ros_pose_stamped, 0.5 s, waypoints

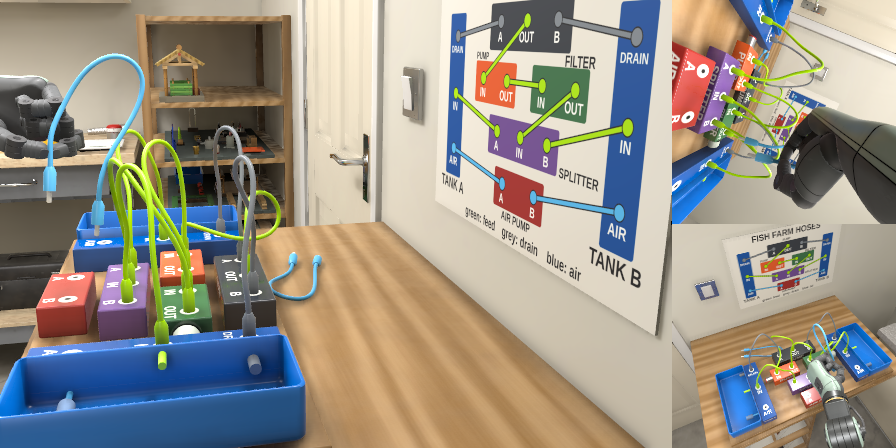R 602 53 240, 47 -84 -28, 87 49 0, 0, tips 22 46 130, 25 63 132, 8 54 75, -14 52 67. Base. Camera 732 -835 371, 22 94 -25, 97 -23 0
pose: {position: {x: 0.6015, y: 0.0527, z: 0.2405}, orientation: {x: 0.403, y: 0.691, z: -0.303, w: 0.518}}
gripper: {position: 0.0000}
thumb: {thumb_x: 0.0221, thumb_y: 0.0462, thumb_z: 0.1300}
index: {index_x: 0.0251, index_y: 0.0627, index_z: 0.1318}
middle: {middle_x: 0.0083, middle_y: 0.0544, middle_z: 0.0753}
ring: {ring_x: -0.0138, ring_y: 0.0521, ring_z: 0.0672}
base: {forward: 0.0000, left: 0.0000, turn_left: 0.000}

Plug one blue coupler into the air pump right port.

pose: {position: {x: 0.6004, y: 0.0521, z: 0.1533}, orientation: {x: 0.402, y: 0.691, z: -0.302, w: 0.520}}
thumb: {thumb_x: 0.0251, thumb_y: 0.0631, thumb_z: 0.1201}
index: {index_x: 0.0290, index_y: 0.0467, index_z: 0.1208}
middle: {middle_x: 0.0083, middle_y: 0.0544, middle_z: 0.0743}
ring: {ring_x: -0.0137, ring_y: 0.0521, ring_z: 0.0662}
